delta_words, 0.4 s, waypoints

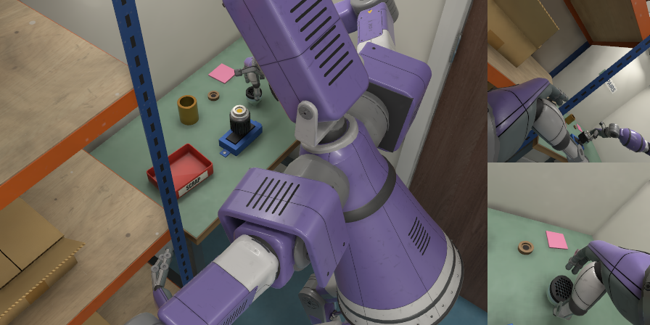R -3 1103 1205, 0 100 0, -24 0 97, 64, tips 15 7 125, 23 86 125, 7 86 125, -10 40 65. L -125 940 517, 47 3 88, 88 8 -47, 96, tips 15 12 123, 21 -106 124, 4 -106 125, -13 -107 122. Base. Camera 1170, -2 77 64, 100 3 0

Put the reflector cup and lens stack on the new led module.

R down 29 near 1 tipaway 0 close 1t500500500i500500500m500500500r500500500 L right 0 B500500500
